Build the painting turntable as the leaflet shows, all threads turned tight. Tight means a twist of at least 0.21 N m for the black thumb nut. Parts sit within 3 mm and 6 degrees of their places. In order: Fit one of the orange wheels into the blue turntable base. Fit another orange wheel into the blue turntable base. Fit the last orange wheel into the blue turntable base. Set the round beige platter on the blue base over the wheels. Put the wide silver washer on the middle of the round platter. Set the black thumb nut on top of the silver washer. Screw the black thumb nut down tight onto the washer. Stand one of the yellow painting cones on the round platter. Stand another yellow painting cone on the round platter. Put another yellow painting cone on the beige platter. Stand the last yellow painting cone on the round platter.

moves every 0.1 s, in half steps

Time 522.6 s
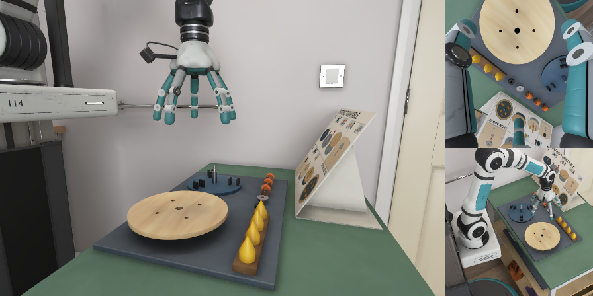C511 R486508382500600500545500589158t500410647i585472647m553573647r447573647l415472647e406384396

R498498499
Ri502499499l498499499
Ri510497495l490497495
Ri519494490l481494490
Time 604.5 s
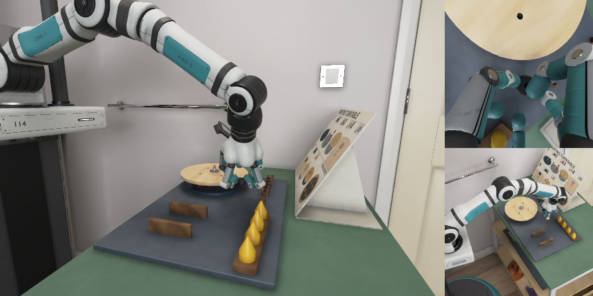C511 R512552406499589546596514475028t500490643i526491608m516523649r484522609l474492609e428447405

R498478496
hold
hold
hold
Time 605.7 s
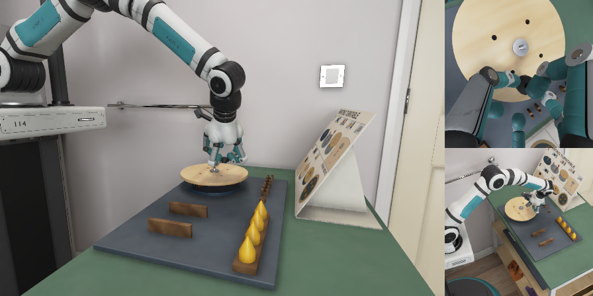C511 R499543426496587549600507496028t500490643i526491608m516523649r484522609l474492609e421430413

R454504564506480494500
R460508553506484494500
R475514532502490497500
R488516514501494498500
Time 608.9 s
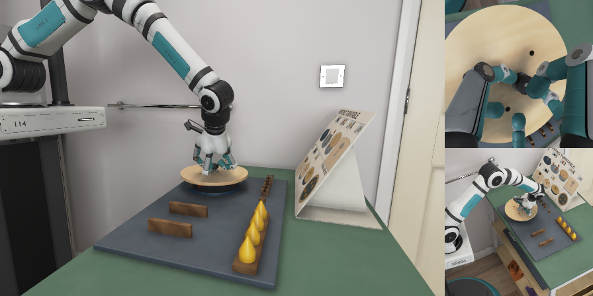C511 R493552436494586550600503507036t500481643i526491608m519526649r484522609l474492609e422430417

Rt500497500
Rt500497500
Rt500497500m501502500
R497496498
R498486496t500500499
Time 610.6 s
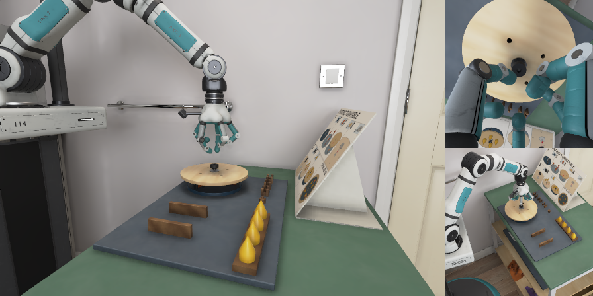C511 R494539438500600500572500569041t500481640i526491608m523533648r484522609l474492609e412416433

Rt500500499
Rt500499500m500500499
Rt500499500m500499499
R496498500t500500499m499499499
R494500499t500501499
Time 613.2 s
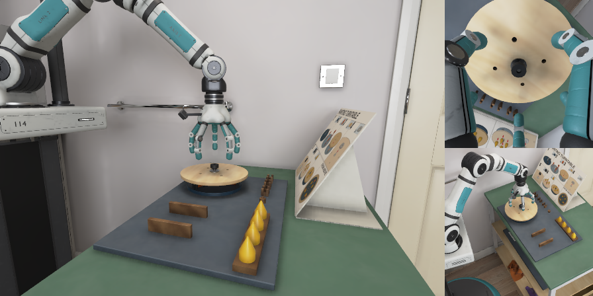C511 R494539438500600500554500584132t500426647i570477647m544561647r457560647l429477647e411416433

R498498499500442500500t500505500i490503500m494491500r506491500l510503500
R498500499500436500500t500506500i489504500m494491500r507491500l510503500
R497500498500432500500t500507500i489504500m494491500r507491500l511503500
R497500498500428500500t500507500i489504500m493491500r507491500l511503500
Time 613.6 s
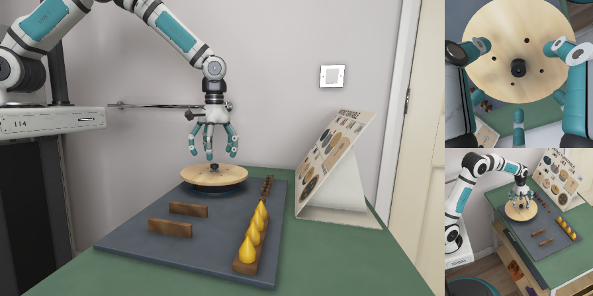C511 R494540439500600500510500599110t500433647i558481647m537550647r465549647l441481647e412417433

R498500499500424500500t500508500i489503500m493491500r507491500l511504500
R498500499501424498500t500508500i489503500m493491500r507491500l511504500
R497500501501424498500t500509500i489503500m493491500r507490500l511504500
R497500498498424499500t500509500i489504500m493491500r507490500l511504500
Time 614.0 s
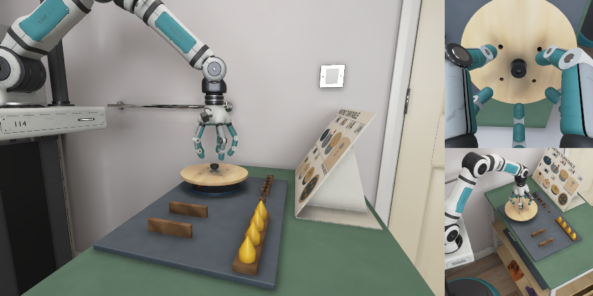C511 R494540439500600501455499589085t500443647i545485647m528539647r473538647l455485647e412417433

R498502499498428499500t500509500i489504500m493490500r507490500l511504500
R497502501500432500500t500510500i489504500m493490500r507491500l511503500
R497502501500436500500t500511500i489504500m493490500r507491500l511503500
R498500499500440500500t500511500i495502500m496495500r503495500l506502500
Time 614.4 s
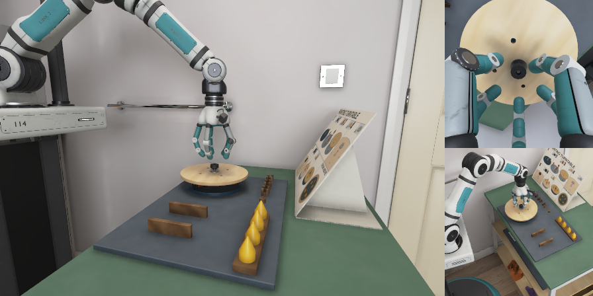C511 R494541439500600500417500555058t500456647i532490647m520528647r481527647l468489647e412417434

R498502499501448498500t500511500i495502500m496495500r503495500l506502500
R498502499501458498500t500511500i496501500m497496500l505502500
R497502498500470500500t500507500
R497502498500478500500t500506499m499498499l502501499
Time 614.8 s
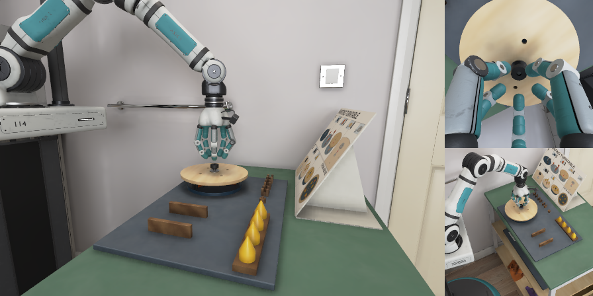C511 R494542438500600500403500526041t500469647i526492647m516522647r484522647l474492647e413417434

R498502499500488500500t500504498i495501498m497496498r503496498l505502498
R498504499t500503500i499500500m500500499r500500499l500500499
R497504501i501500500m501501500
R496504500r499502501l498499501
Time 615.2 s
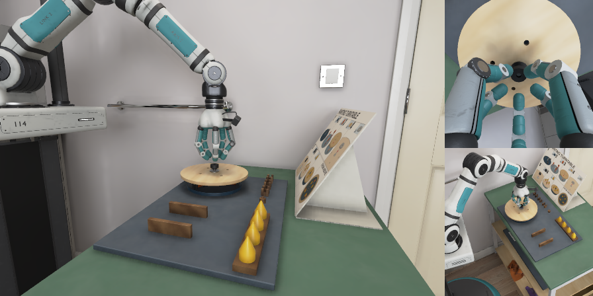C511 R494543439500600500402500521036t500473647i524492646m515521646r485521646l475492646e413418434

R497504498
R498504499
R498502499
hold
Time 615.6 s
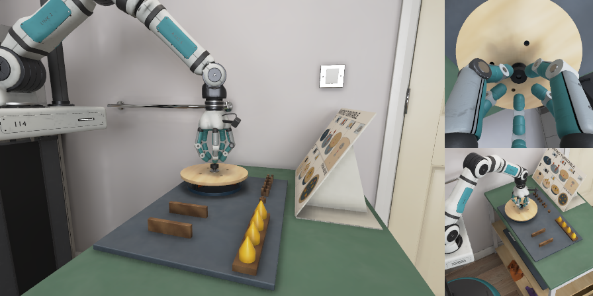C511 R494544439500600500402500521038t500473647i526492647m516522646r484522647l474492647e414419434

hold
R497510501
R497524501
R498528499
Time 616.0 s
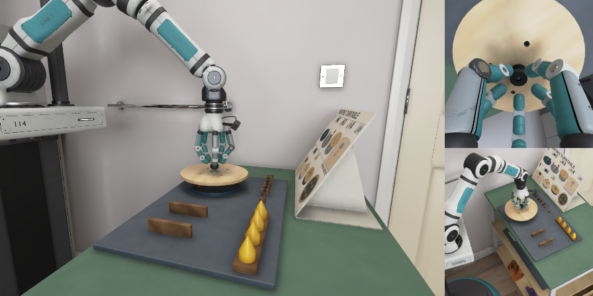C511 R494547439500600500402500521038t500473647i526492647m516522646r484522647l474492647e415420434

R498522499
R497512498
hold
hold
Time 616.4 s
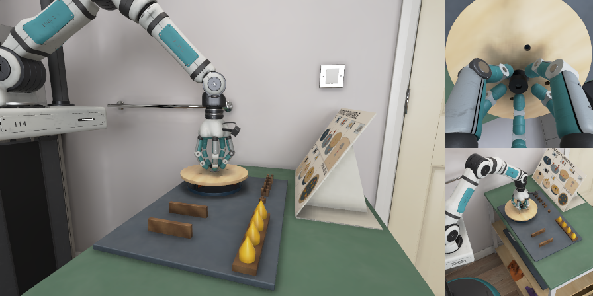C511 R494551438500600500402500521038t500473647i526492647m516522646r484522647l474492647e416421434

hold
hold
hold
R500496500
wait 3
Rt500504500i497501500m498498501r502497500l504501500
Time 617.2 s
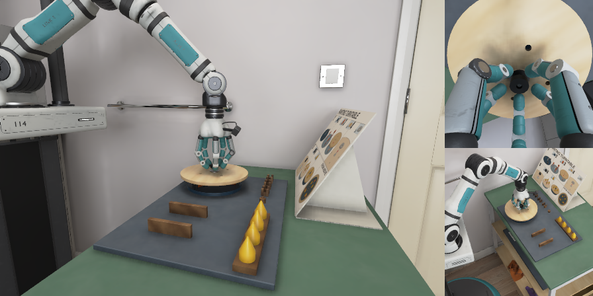C511 R494550439500600500402500521038t500474647i526492647m516522646r484522647l474492647e416421434

R498498499500502500500t500506500i495501500m498497501r503495500l505502500
R498498499500512500500t500506500m497496500r503495500l505502500
R498498499500522500500t500506500i495501500m496495500r503495500l506502500
R497498498500536500500t500506500i495502500m496495500r504495500l506502500
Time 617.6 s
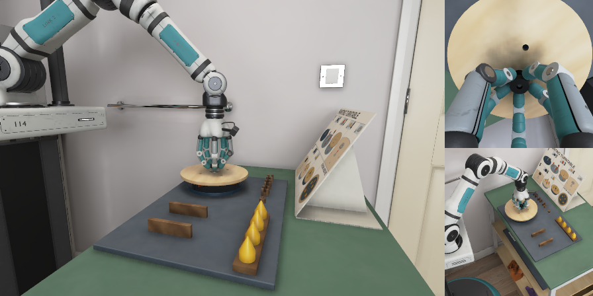C511 R494550439500600500405500532025t500481647i520493647m513518647r488517647l481494647e417422434

R497498498500550500500t500506500i495502500m496495500r504495500l506502500
R496498500500574500500t500501499i495502500m499499499r501499499l501500499
R497498501500594500500t500506497i494502497m495493496r504494496l507502496
R497500501500602500500t500511494i489504493m491489492r508489492l513504492
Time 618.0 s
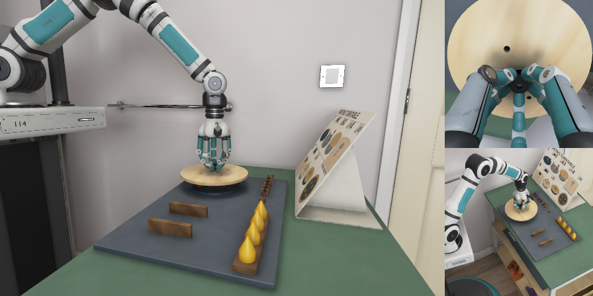C511 R494550438500600500439500579023t500482648i518494647m513516648r489516647l482494647e416422434

R497498501501604498500t500514492i485506490m488485490r510485490l517506490
R497498501501606498500i485505491
R497496501500606500500t500513493m488487491
R497496501500606500500
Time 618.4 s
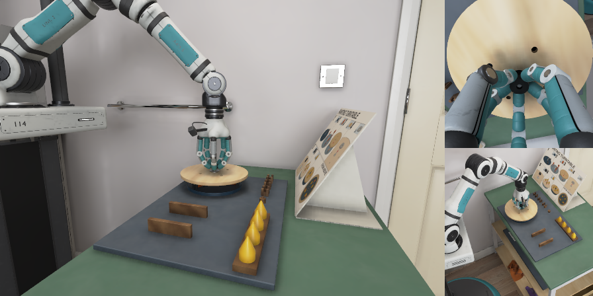C511 R494551438500600500513500599021t500482647i518494646m512515647r489515647l483494647e416421434

R497496501500606500500
R499496502500606500500
R499496502500604500500
R500496500501604498500
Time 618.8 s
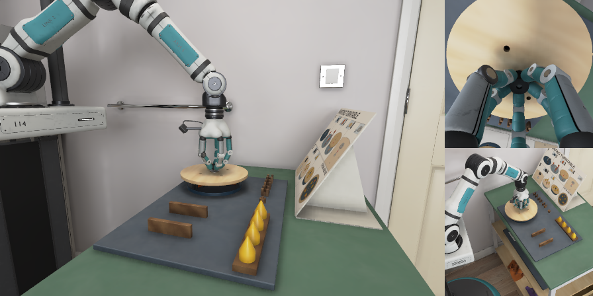C511 R494551438500600500579500562021t500482647i518494646m512516647r489515647l483494647e416422434

R500496500501606498500
R500496500501606498500
R500496500500606500500
R500496500500606500500
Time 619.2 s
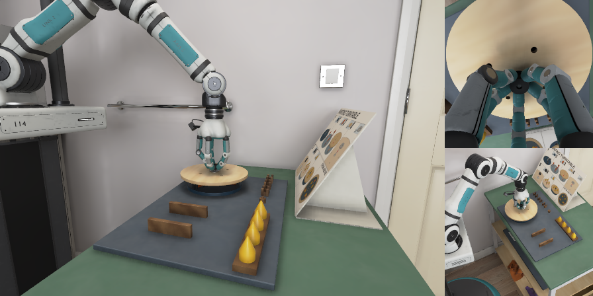C511 R494551438500600500599500487021t500482647i518494646m512516647r489515647l483494647e416422434

R500496500501604498500
R500496500501604498500
R500496500500606500500i485503492r510487492l515507492
R500496500500606500500
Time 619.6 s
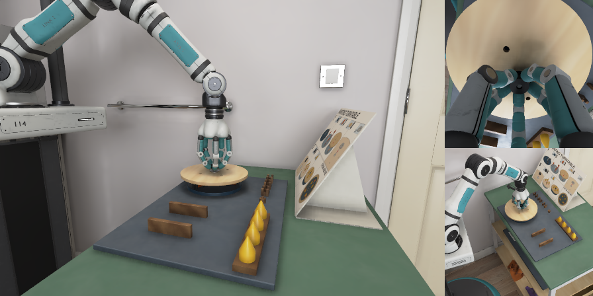C511 R494551439500600500562500421021t500483647i518494646m512516647r489515647l482494647e417422434

R501496498501606498500
R499496497501606498500
R499496497500604500500
R499496497500604500500
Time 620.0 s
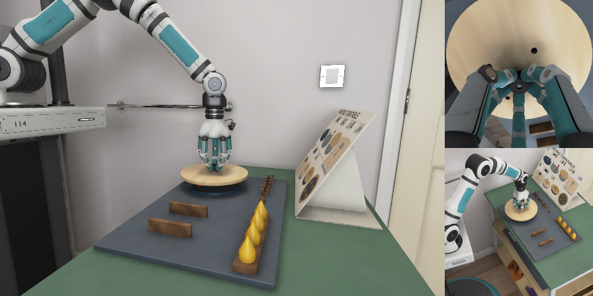C511 R494551439499600500489500401021t500482647i517494646m512516647r489515647l482494647e417422434

R498496499500606500500
R498496499501606498500
R498496499498606499500
R498496499500606500500m487488491r510486491l515506491
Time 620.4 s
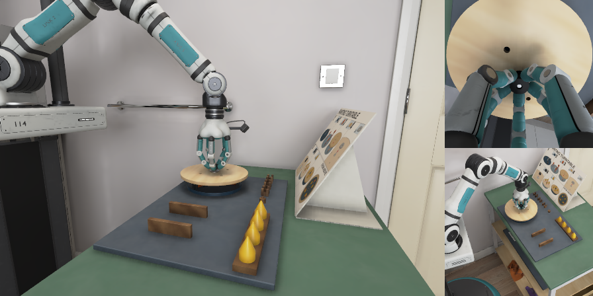C511 R494551439500600500421500438021t500483647i518494646m512516647r489515647l483494647e417422434

R498496499500598500500
R497494498500562500500
hold
hold
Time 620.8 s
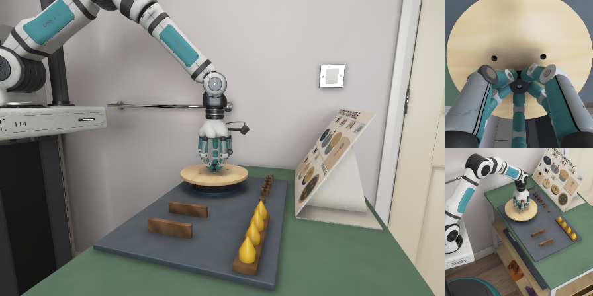C511 R494551439500600500404500471021t500483647i518494646m512516647r489515647l483494647e417422434

hold
R497496498t500506497i492502496m493494496r505493496l508503496
R497496498500498500500t500501500i499500500m500499500r501500500l500501500
R497496498500494500500t500499500i501500500m500501500r500501500l499500500
R498498499501490498500m500501500r500501500
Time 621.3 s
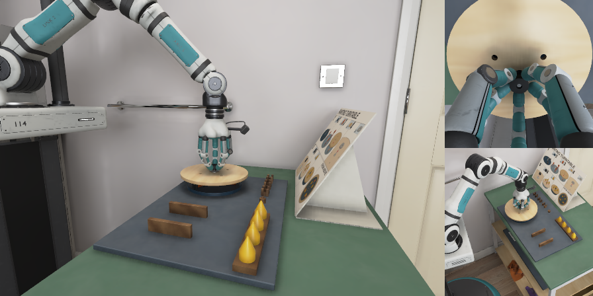C511 R494551439500600500405500468025t500481648i519494647m513517648r488517648l481493648e417422434

R498498499501480498500t500500499i500500499m500501499r500501499l500500499
R498498499498464499500t500499499i501499499m501501499r500501499l499500499
R498498499498436499500t500495499i504498499m503503499r497504499l496499499
R496498500500408500500t500493499i506498500m503504500r496505499l494499499
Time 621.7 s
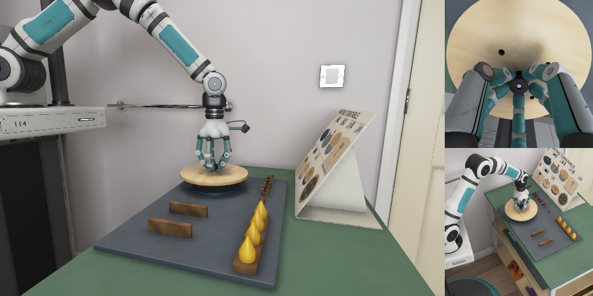C511 R494551439500600500423500436030t500478647i522493646m514519647r486519647l479492646e416422434

R497498498500394500500t500495500m502503500l495499500
R498498499500392500500i502500500r499501500l498500500
R498498499500392500500
R497498501500392500500i499500500
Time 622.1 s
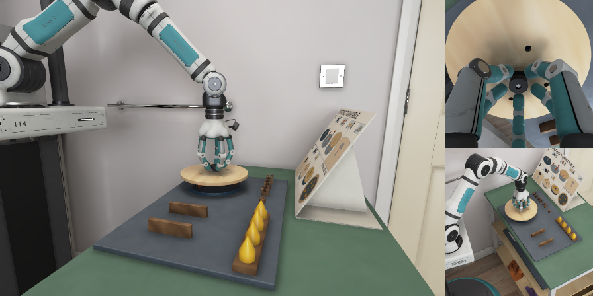C511 R494551438500600500493500400036t500474647i525492646m516521647r484521646l475492646e417422434

R497498501500392500500
R498498499500392500500
R498498499500392500500m499500500
R498498499500394500500
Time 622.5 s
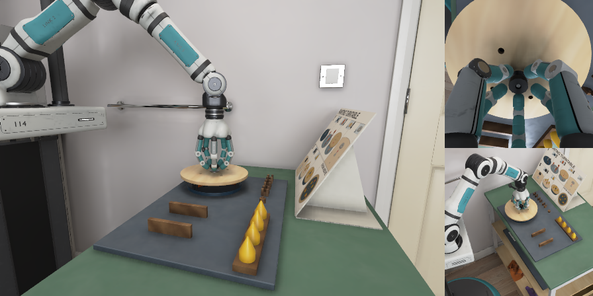C511 R494551439500600500567500426036t500474647i524492646m515521647r484521646l475492646e417422434

R498496499500394500500
R498496499500392500500
R498498499500392500500
R496498500500392500500
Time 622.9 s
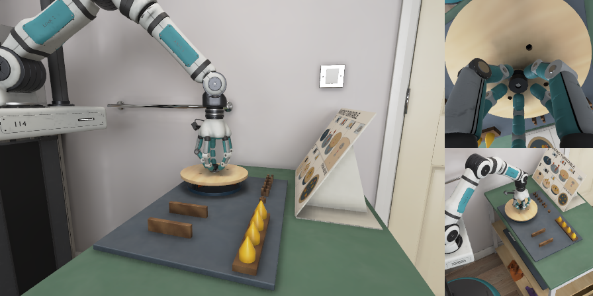C511 R494551438500600500600500496036t500474647i524492646m515521647r484521646l475492646e417422434

R496498500500392500500
R498498499500392500500
R498498499500392500500
R498498499500392500500
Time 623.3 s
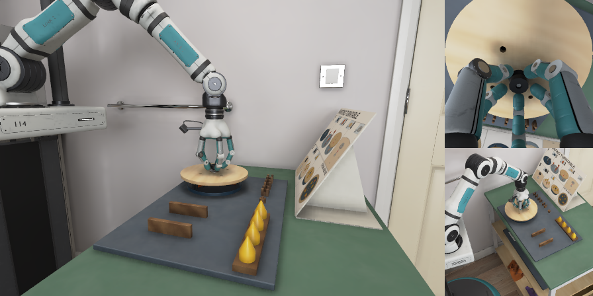C511 R494551439500600500572500569036t500474647i524492646m515521647r484521646l475492646e417422434

R498496499500392500500
R498498499500392500500
R498498499500392500500
R496498500500392500500
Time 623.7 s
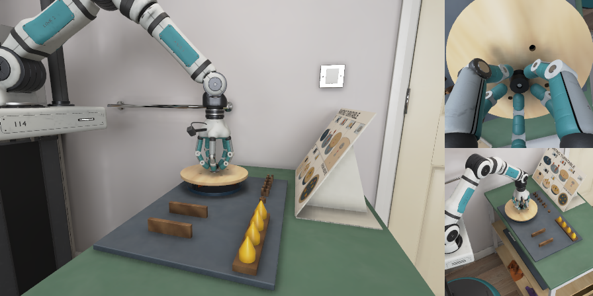C511 R494551438500600500500500600036t500474647i524492646m515521647r484521646l475492646e417422434

R496498500500392500500
R498498499501392498500
R498498499501392498500
R498496499500394500500
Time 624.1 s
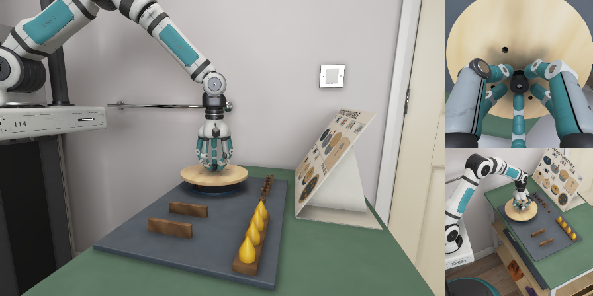C511 R494551438500600500428500570036t500474647i524492646m515521647r484521646l475492646e417422434

R498496499500392500500
R498498499500400500500
R496498500500438500500
R496498500501476498500
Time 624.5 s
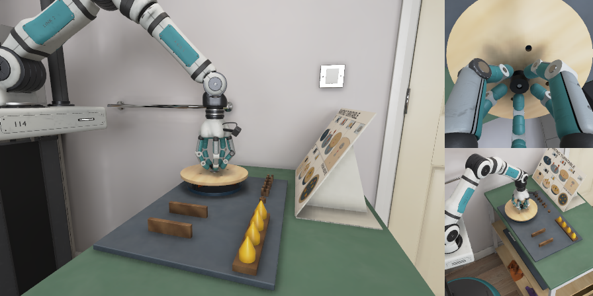C511 R494551439500600500402500519036t500474647i524492646m515521647r484521646l475492646e417422434

hold
hold
R498496499500502500500t500502500i499500500m499498500r501499500l501500500
R498498499500504500500t500505500i496501500m497496500r503497500l504501500
